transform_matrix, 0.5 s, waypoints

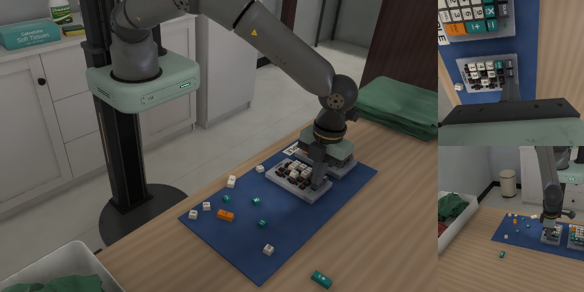R 690 59 56, 0 0 -100, 100 0 0, 0. Base. Camera 978 -572 596, -57 59 -57, 70 71 2
matrix: -0.002 1.000 -0.005 0.690 1.000 0.002 -0.001 0.059 -0.001 -0.005 -1.000 0.056; gripper: 0.000
base: 0.000 0.000 0.000

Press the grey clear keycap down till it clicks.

matrix: -0.002 1.000 -0.005 0.690 1.000 0.002 -0.002 0.058 -0.002 -0.005 -1.000 0.039
